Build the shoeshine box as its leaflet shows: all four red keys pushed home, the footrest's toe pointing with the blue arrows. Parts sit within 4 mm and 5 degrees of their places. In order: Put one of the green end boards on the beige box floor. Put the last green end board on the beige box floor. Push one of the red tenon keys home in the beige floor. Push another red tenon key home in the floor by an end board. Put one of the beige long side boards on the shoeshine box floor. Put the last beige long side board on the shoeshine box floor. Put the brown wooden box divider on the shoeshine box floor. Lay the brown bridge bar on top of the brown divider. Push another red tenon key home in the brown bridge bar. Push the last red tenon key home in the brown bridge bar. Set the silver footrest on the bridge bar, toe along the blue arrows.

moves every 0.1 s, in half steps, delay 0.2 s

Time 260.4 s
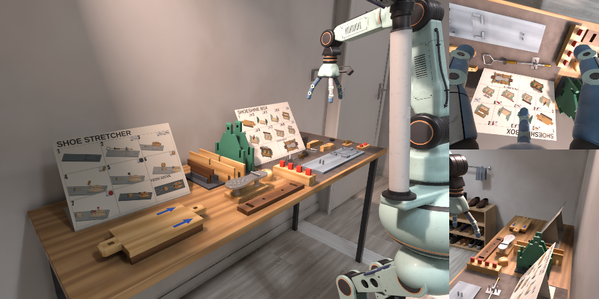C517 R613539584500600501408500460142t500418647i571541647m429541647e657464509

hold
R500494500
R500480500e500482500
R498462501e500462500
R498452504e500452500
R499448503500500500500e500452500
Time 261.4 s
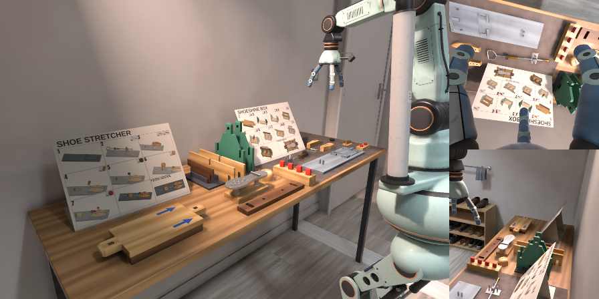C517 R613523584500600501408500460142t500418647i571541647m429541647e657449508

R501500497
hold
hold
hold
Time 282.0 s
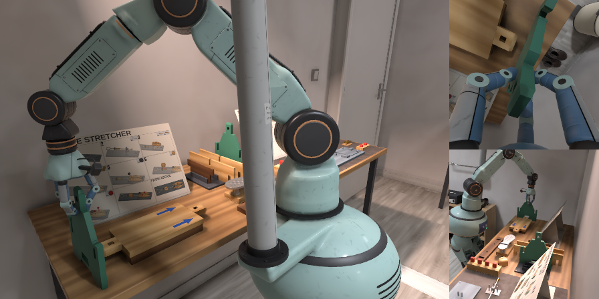C517 R406581409503600502421503439006t500482646i508505643m500506644e477469414

R525504522
R525502522
R524500521
R524500521m522481477
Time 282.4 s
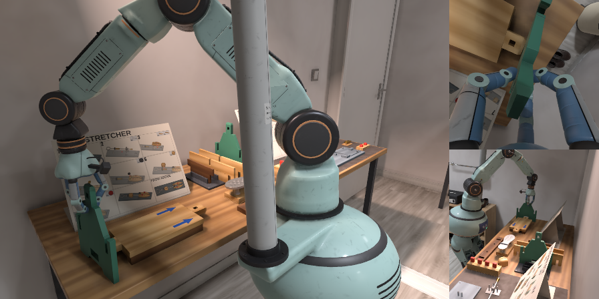C517 R411583413503600502420503440007t500482646i509505643m500506644e479466416

R525500522
R527500521
R524500521
R515500514t500528484
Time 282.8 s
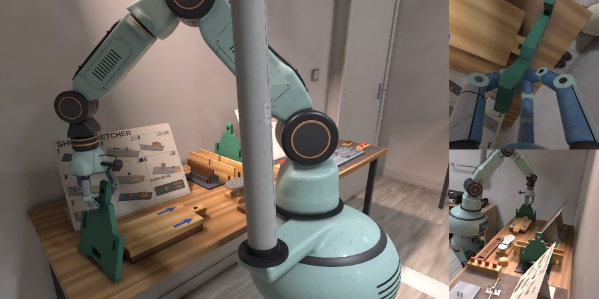C517 R416583418502600501420503440009t500480647i510505644m501507644e483464418

Rm521480478
hold
hold
R492498491510500489500
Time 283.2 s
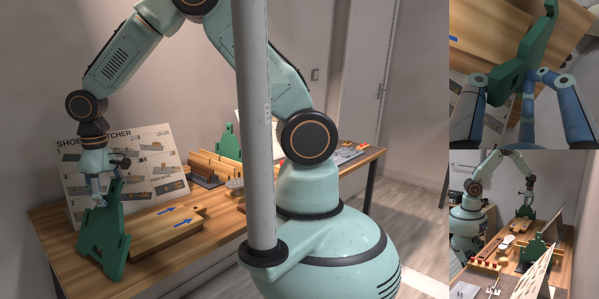C517 R418583420502600501420502440010t500480647i511506644m501508643e484463419

R480496479518500483500
R473496474522500478500
R473500474522498478500
R474502476520498479500
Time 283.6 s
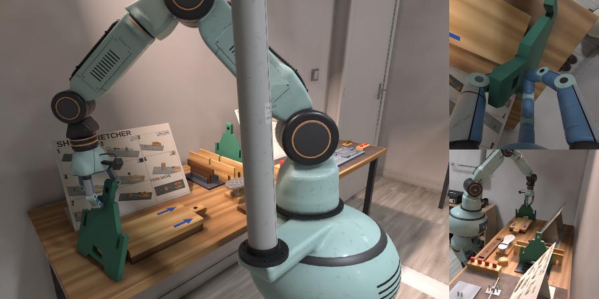C517 R415582416511599509421514441010t500481647i511505644m501508643e478467415

R476502475519500481500
R476504475519500481500
R478504478518500483500
R486502488
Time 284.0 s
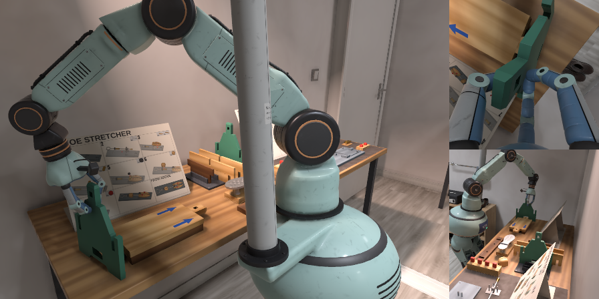C517 R410583411524595522424532443010t500481647i511506644m501508644e469478408

R495500496505500497500
R503498501
hold
Rt500521489i480489487m517485485
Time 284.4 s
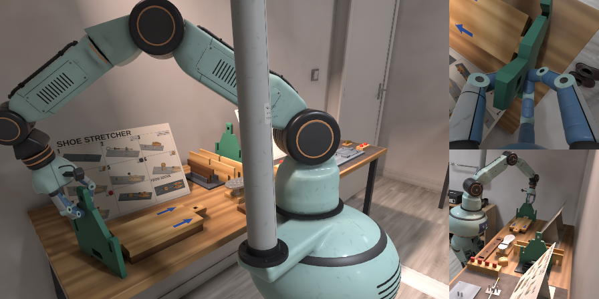C517 R408583410528592526426538445010t500482647i511505644m501508643e465482406

Rt500507497i493496497m506494496
Rt500499500i501500500m499500500
Rt500497500i502502500m497501500
Rt500495500i503503500m495502500
Rt500495499i503504501m486505501
